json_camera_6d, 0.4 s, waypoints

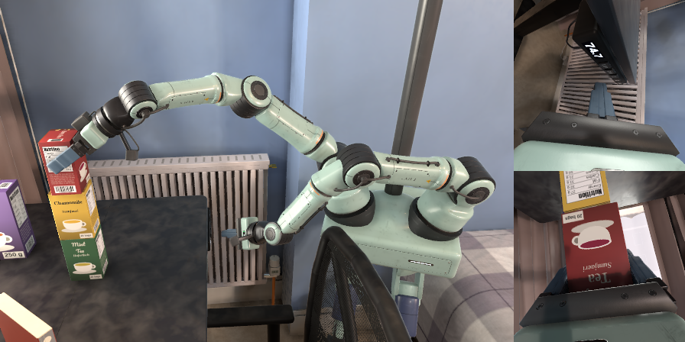R -439 -31 904, -82 55 18, 11 45 -89, 84. L -96 201 1283, -71 12 70, -6 -99 11, 0. Camera 1530, 1 -89 -45
{"right": {"position": [-0.439, -0.031, 0.904], "rotation": [0.568, 0.703, 0.427, 0.107, 0.451, -0.886], "gripper": 0.084}, "left": {"position": [-0.096, 0.201, 1.283], "rotation": [-0.706, -0.038, -0.707, -0.056, -0.992, 0.109], "gripper": 0.000}}

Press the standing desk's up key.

{"right": {"position": [-0.440, -0.030, 0.905], "rotation": [0.569, 0.701, 0.429, 0.107, 0.454, -0.884], "gripper": 0.083}, "left": {"position": [-0.082, 0.202, 1.284], "rotation": [-0.707, -0.038, -0.706, -0.056, -0.992, 0.110], "gripper": 0.000}}
